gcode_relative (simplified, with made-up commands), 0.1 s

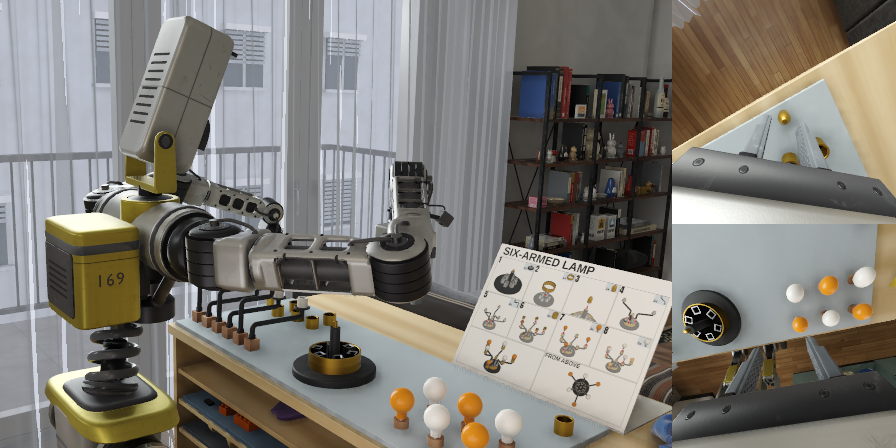R 396 -283 248, 0 0 -100, 3 -100 0, 60. L 575 426 77, 11 13 -99, 75 -66 -1, 36. Base. Camera -500 -1215 613, 61 77 -18, 79 -62 3

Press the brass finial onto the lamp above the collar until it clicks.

T1 G91 G1 X-1.7 Y-19.5 Z5.8
